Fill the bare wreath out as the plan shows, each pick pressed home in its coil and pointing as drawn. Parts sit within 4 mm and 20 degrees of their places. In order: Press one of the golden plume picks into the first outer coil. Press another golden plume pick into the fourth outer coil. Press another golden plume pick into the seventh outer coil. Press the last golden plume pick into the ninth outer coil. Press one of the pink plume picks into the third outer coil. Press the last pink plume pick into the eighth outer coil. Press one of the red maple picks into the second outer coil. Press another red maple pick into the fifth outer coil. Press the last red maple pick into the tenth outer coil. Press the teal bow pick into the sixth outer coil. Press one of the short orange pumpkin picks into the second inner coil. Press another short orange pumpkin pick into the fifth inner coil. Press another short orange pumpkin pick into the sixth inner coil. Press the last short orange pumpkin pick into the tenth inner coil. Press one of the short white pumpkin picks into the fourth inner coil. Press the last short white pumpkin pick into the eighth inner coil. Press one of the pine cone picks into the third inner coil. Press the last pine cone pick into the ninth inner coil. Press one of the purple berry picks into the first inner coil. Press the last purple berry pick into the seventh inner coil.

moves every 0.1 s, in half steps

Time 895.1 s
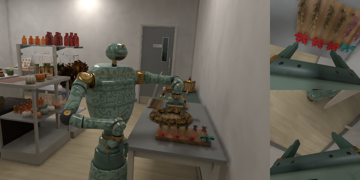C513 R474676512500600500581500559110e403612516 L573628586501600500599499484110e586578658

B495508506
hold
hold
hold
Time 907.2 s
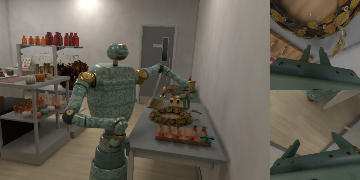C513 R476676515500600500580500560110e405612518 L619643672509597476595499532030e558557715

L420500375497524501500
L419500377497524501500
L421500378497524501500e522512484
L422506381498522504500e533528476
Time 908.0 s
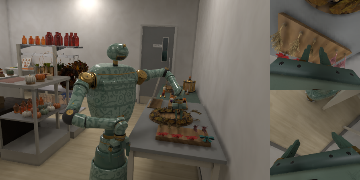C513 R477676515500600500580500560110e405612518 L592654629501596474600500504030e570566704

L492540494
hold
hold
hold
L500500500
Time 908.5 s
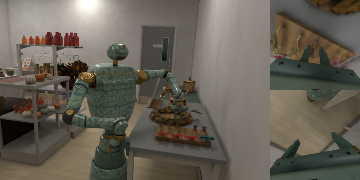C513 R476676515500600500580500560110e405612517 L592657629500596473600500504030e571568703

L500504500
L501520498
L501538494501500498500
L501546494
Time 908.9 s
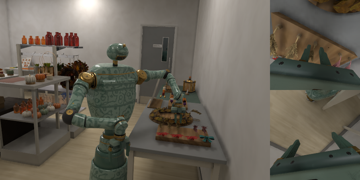C513 R476676515500600500580500560110e405612518 L592661628501596473600500503030e572570701

L500542496
L499530497
L499520497
L499510497
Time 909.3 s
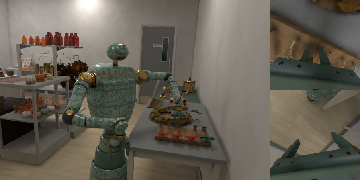C513 R476676515500600500580500560110e405612518 L592668627501596474600500504030e574574699

hold
hold
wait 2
L499498502500500500494
hold
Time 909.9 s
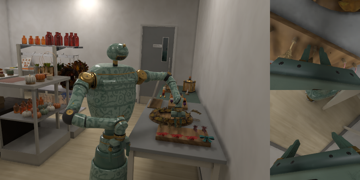C513 R476676515500600500580500560110e405612518 L592669627501596474600500504026e574574698

L500500500500500500494
L500500500500500500494
L500500500500500500494
L499498502500500500494
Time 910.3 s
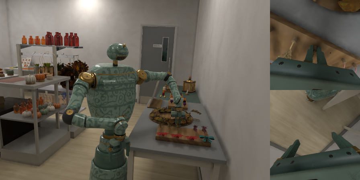C513 R476676515500600500580500560110e405612518 L592669627501596474600500504014e574574698

L500498500500500500495
L500500500
L500494500500500500496
L500468500500500500496
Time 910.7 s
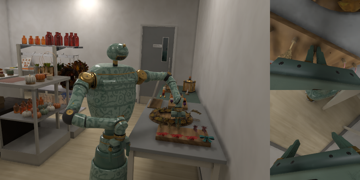C513 R476676515500600500580500560110e405612518 L592669627501596474600500504011e574574698

L500436500
L495402504500504500497
L490382515500512500497
L477386540500534500497e451440551
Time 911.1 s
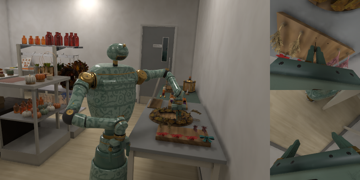C513 R477676515500600500580500560110e405612518 L592650629501596474600499500009e570565704

L462410568499556502497e438442558
L450442591499572502500e430446556
L445472602501580503497e432456548
L442496603501584503500e435470543
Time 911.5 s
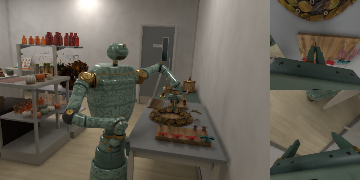C513 R476676515500600500580500560110e405612518 L582637646489597476589499455007e556554716

L445508602501584503500e440480539
L449534598500578500500e453496530
L453560591500570500500
L469572560501546503497
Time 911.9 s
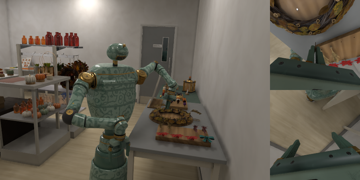C513 R476676515500600500580500560110e405612518 L572644665478597485552499415006e546553722

L484566530502524501500
L495540509
L499512502500502500504
hold
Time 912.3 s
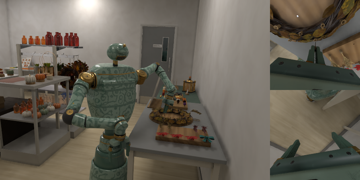C513 R477676515500600500580500560110e405612517 L570653669476596488542500409005e549555721

L500498500
hold
hold
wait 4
L498502499
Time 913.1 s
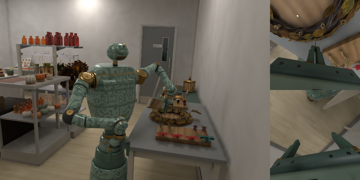C513 R476676515500600500580500560110e405612518 L570653669476596488543500410006e549555721

L497506501
L496508500
L496510503
L496512503
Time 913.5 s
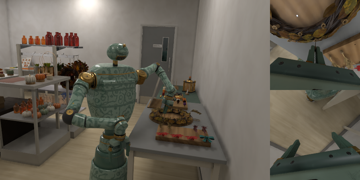C513 R476676515500600500580500560110e405612518 L569655669476596488543500410006e549556721

L499512502
L500510500
L500510500
L498512499
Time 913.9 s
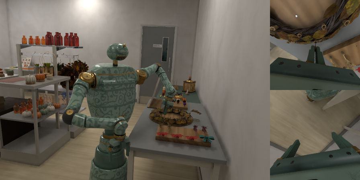C513 R476676515500600500580500560110e405612518 L569657669476596488543500410006e550557720

L498512499
L498510499
L500510500
L500512500
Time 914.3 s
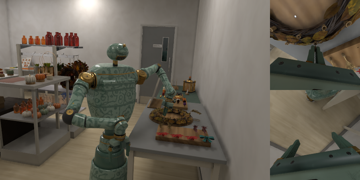C513 R476676515500600500580500560110e405612518 L569660669476596488543500410006e552558720

L500512500
L499510502
L497510501
L498512499e505510498
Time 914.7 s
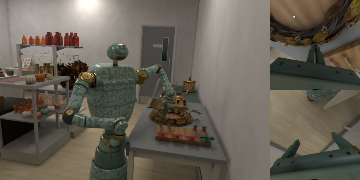C513 R476676515500600500580500560110e405612518 L569662669476596488543500410006e553559719

L500512500e505510498
L500512500e505508498
L500514500e506508497
L498518499
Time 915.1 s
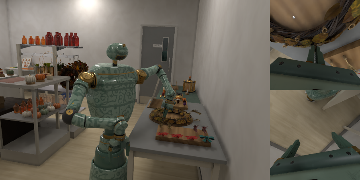C513 R476676515500600500580500560110e405612518 L569663669476596488543500410006e553560719

L500500500
hold
hold
hold
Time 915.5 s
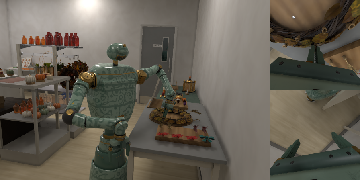C513 R476676515500600500580500560110e405612518 L569663669476596488543500410006e553560719

hold
hold
L498496499
L498494499
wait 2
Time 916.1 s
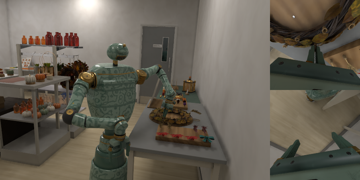C513 R476676515500600500580500560110e405612518 L569662669476596488543499410006e553560719

hold
L500496500501500498520
hold
L499498502
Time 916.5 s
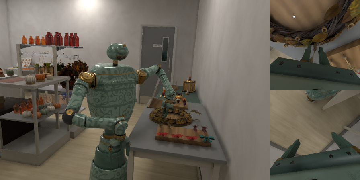C513 R476676515500600500580500560110e405612518 L569662669476596488543499410026e553559719

hold
hold
hold
L507466504
L514434498501496498500
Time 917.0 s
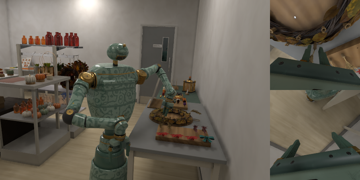C513 R477676515500600500580500560110e405612518 L570658669477597488543499410026e552558720

L516414465505480494500
L514416426508464488500
L516446391513450484500e544502471
L516480373516440481504e583536444
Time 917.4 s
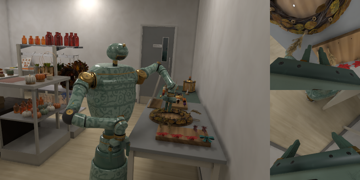C513 R476676515500600500580500560110e405612518 L574644653489599491566501425028e553554718

L517520371518438482500e608572418
L514548381516442486500
L508566419512460490500
L502568461505478494500
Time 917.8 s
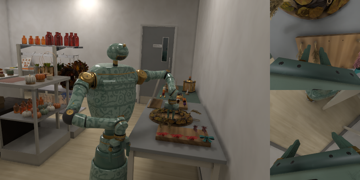C513 R477676515500600500580500560110e405612518 L576654632499600500588501452030e573570701

L499546488
hold
hold
hold
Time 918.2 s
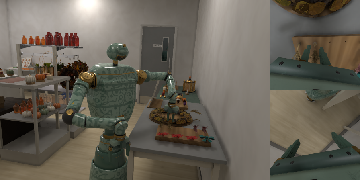C513 R476676515500600500580500560110e405612518 L576658631500600500588500453030e575574698

L499520502
L499538502
L499544502
L500540500
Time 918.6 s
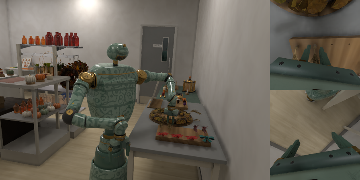C513 R476676515500600500580500560110e405612518 L576665632500600500588500453030e575576696

L497530501
L500520500
L500510500
hold
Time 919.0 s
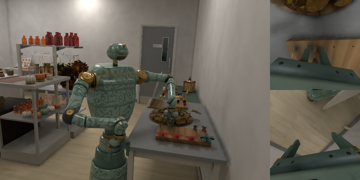C513 R476676515500600500580500560110e405612518 L576669631500600500588500453030e576579695

hold
L499498502
L499498502500500500494
hold
L500500500500500500494
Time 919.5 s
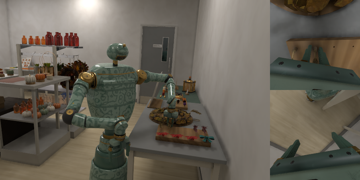C513 R476676515500600500580500560110e405612518 L576669632500600500588500453017e576579695

hold
L500500500500500500494
hold
L500492500500500500496
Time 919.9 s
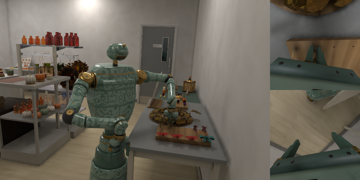C513 R476676515500600500580500560110e405612518 L576669632500600500588500453012e576579695

L500464500
L501430503500498500496
L503396511500490500500
L511378526500480500500
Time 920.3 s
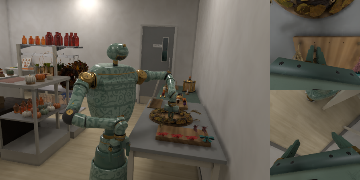C513 R476676515500600500580500560110e405612518 L577653633500600499591499458010e574572699

L524392558502454501497
L535420588502430501497e434428567
L538450605500416500497e423434566
L534472608500414500497e426444556
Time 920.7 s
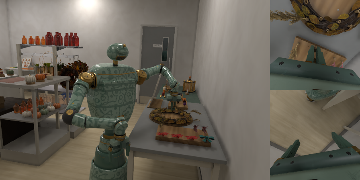C513 R476676515500600500580500560110e405612518 L584638651500600499600500506008e561558712

L527488609500414500500
L523496609500414500497
L515498607500414500500
L508498606502414501500e442466522
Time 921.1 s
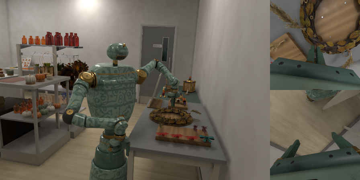C513 R476676515500600500580500560110e405612518 L588637673500600499577500564007e547547720

L501498606502414501500e443472518
L497498606500412500500e445470514
L489498605500412500497e450470510
L482500604500414500500e453474507
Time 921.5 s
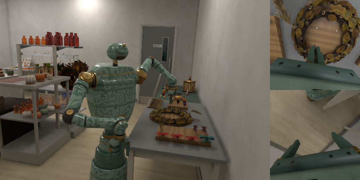C513 R476676515500600500580500560110e405612518 L586637695500600499524501597006e535541723

L477500601502416501500e454476506
L473498601502416501504e455478504
L464498601500414500500
L457500600500414500500
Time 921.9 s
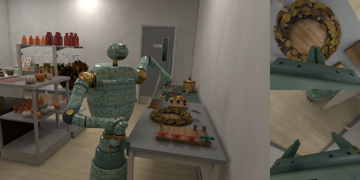C513 R476676515500600500580500560110e405612518 L580637716500600499462501593006e526537724

L450502600502414501500
L446508600502414501500
L442532594500418500500
L442556585500426500500e500516509
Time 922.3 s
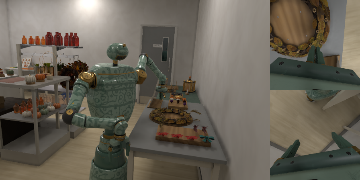C513 R476676515500600500580500560110e405612518 L569642736501600498416501554006e519535724

L459570558502450501500
L478566529502474501500
L494542508
hold
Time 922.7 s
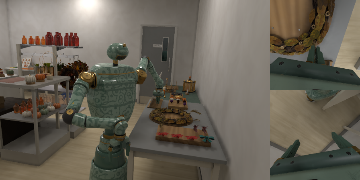C513 R477676515500600500580500560110e405612518 L565653742500600499407501538006e523541727

hold
hold
L501500498
L499504497
L497508496
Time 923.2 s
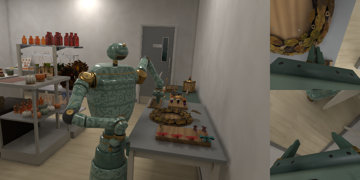C513 R476676515500600500580500560110e405612518 L564654742500600499408500538006e523541727

L498510495
L500512496
L501512498
L500512500
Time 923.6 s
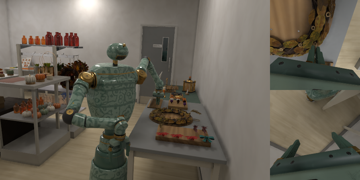C513 R476676515500600500580500560110e405612518 L564656741500600499408500538006e524542727

L500510500
L500510500
L500510500
L499512502
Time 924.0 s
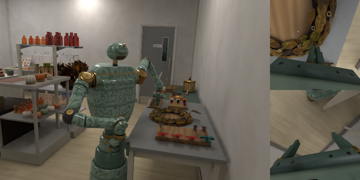C513 R476676515500600500580500560110e405612518 L564658741500600499408501538006e525544727

L499512502
L500512500
L500510500
L498510499
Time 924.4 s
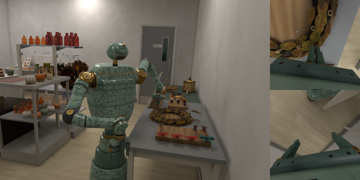C513 R476676515500600500580500560110e405612518 L565661741500600499408500538006e526546728

L498512499
L500512500
L500512500
L500512500500500500500
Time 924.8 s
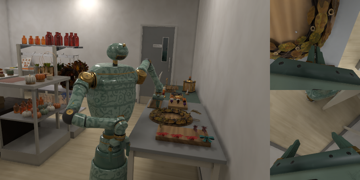C513 R476676515500600500580500560110e405612518 L564663741500600500408500538006e527547728

L500512500
L500518500
L500520500
L502502501
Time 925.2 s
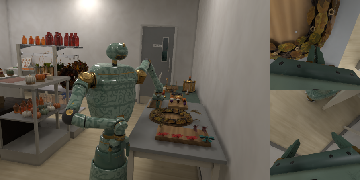C513 R476676515500600500580500560110e405612518 L564664741501600500408501538006e528548728

hold
hold
hold
hold
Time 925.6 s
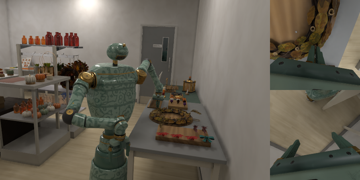C513 R476676515500600500580500560110e405612518 L565664741500600500408500538006e528548728

hold
L497498501
L497494501
hold
L500496500
